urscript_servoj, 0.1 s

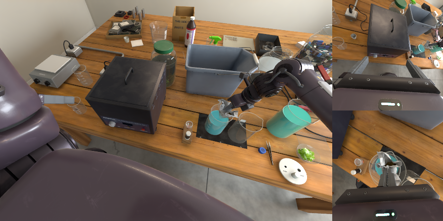R joints 75 24 -75 67 -77 -7 -96, 596 -67 197, 10 29 -95, 71 -69 -14, 2. L joints 157 11 65 143 84 36 -52, 206 438 418, 67 -11 -73, 15 -95 29, 110. Torso joints 788. Base. Camera 120 33 728, 51 25 -82, 44 -90 0
servoj([1.3025, 0.4190, -1.3016, 1.1761, -1.3468, -0.1243, -1.6794]) # right
rq_move(250) # right
servoj([2.7472, 0.1840, 1.1266, 2.4908, 1.4617, 0.6340, -0.9065]) # left
rq_move(0) # left
set_torso([0.788])
set_base([0.000, 0.000, 0.0000])

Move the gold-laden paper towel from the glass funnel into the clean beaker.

servoj([1.3175, 0.4220, -1.3115, 1.1802, -1.3496, -0.1113, -1.6716]) # right
rq_move(248) # right
set_base([0.000, 0.000, 0.0001])
